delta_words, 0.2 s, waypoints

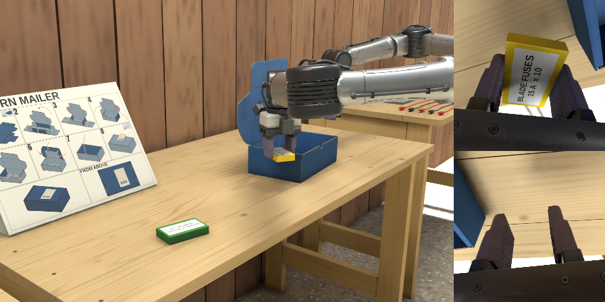R 346 327 1639, 0 100 0, 55 0 83, 40. L 135 351 1274, 0 100 0, 94 0 33, 49. Camera 451, 0 26 96, 100 0 0

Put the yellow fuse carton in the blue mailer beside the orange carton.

R right 0 L right 15 up 9 away 58 ccw 14 close 2
